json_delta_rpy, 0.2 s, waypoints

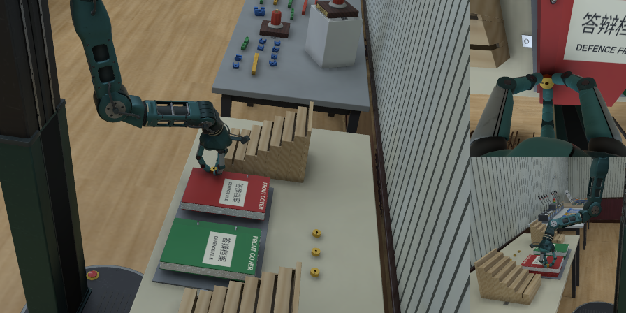R 362 204 818, -1 0 -100, -42 -91 0, 19, tips 0 -19 152, 15 8 151, -15 9 152. Base. Camera 603 -1264 1900, -10 82 -57, 99 16 6

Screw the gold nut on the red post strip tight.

{"arm": {"position": {"x": 0.3, "y": 0.4, "z": 0.1}, "rotation": {"roll": -0.1, "pitch": -0.5, "yaw": -19.0}, "grip": 0.02, "thumb": {"thumb_x": 0.0, "thumb_y": 8.5, "thumb_z": -4.0}, "index": {"index_x": -7.0, "index_y": -5.5, "index_z": -4.0}, "middle": {"middle_x": 8.5, "middle_y": -7.5, "middle_z": -5.5}}}
